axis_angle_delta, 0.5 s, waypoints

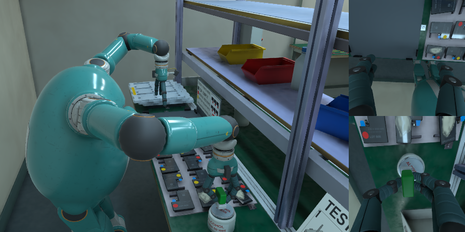R 376 -387 118, 2 -1 -100, 100 -2 2, 15, tips 0 -16 143, 12 17 145, -12 17 145. L 321 241 217, 0 0 -100, 0 -100 0, 126, tips 0 75 145, 12 -74 147, -12 -74 147. Base. Camera 60 -1057 709, 22 89 -40, 97 -24 1

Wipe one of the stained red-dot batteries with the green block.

right position: 1.5 0.1 -2.4; rotation: -0.21 -0.71 0.68 0.2; gripper: 0.0; thumb: 0.0 1.7 -0.8; index: 0.0 -1.4 -0.6; middle: 0.0 -1.5 -0.5
left position: 0.0 0.0 0.0
base: 0.0 0.0 0.0
